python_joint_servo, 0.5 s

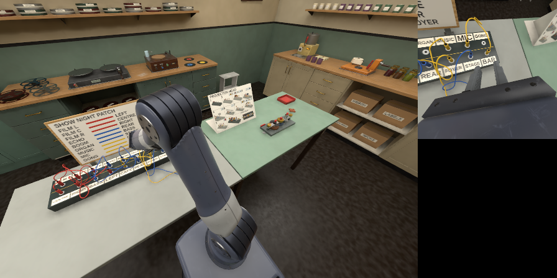R joints -19 35 92 -56 41 54, 587 56 211, 53 -39 -75, -5 -90 43, 30. Torso joints 584. Base. Head -31 45. Camera 10 112 762, 60 -37 -71, -52 -85 0
arm.servo_j([-0.336, 0.603, 1.614, -0.970, 0.721, 0.946])
arm.gripper.move(0.030)
torso.move(0.584)
base.move(0.000, 0.000, 0.000)
head.move(-0.549, 0.787)

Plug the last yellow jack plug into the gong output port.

arm.servo_j([-0.336, 0.655, 1.567, -0.838, 1.038, 0.209])
